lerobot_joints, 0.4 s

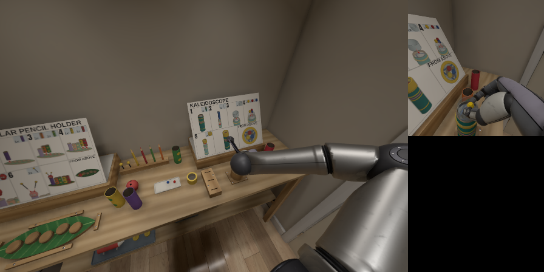R joints 154 60 12 131 46 80 -3, 474 -330 188, 69 -4 -72, -6 -100 0, 4, tips 14 27 104, 13 50 106, 6 37 55, -9 35 49. Torso joints 735. Base. Head -19 39. Camera 131 -30 639, 73 -25 -64, -32 -95 0
{"j1.pos": 154.3, "j2.pos": 60.1, "j3.pos": 12.0, "j4.pos": 131.4, "j5.pos": 45.9, "j6.pos": 80.3, "j7.pos": -3.1, "grip.pos": 5, "thumb_x.pos": 13.8, "thumb_y.pos": 27.0, "thumb_z.pos": 104.4, "index_x.pos": 13.0, "index_y.pos": 50.2, "index_z.pos": 106.0, "middle_x.pos": 5.5, "middle_y.pos": 37.2, "middle_z.pos": 55.3, "ring_x.pos": -8.7, "ring_y.pos": 35.4, "ring_z.pos": 49.1, "t1.pos": 735.0, "forward.pos": 0.0, "left.pos": 0.0, "turn_left.pos": 0.0, "pan.pos": -18.8, "tilt.pos": 39.4}

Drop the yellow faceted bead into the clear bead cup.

{"j1.pos": 154.3, "j2.pos": 60.1, "j3.pos": 12.0, "j4.pos": 131.4, "j5.pos": 45.9, "j6.pos": 80.3, "j7.pos": -3.1, "grip.pos": 16, "thumb_x.pos": 13.7, "thumb_y.pos": 22.0, "thumb_z.pos": 104.4, "index_x.pos": 12.1, "index_y.pos": 57.3, "index_z.pos": 105.9, "middle_x.pos": 5.5, "middle_y.pos": 36.8, "middle_z.pos": 58.4, "ring_x.pos": -8.7, "ring_y.pos": 34.4, "ring_z.pos": 52.1, "t1.pos": 735.0, "forward.pos": 0.0, "left.pos": -0.1, "turn_left.pos": 0.0, "pan.pos": -18.7, "tilt.pos": 39.4}
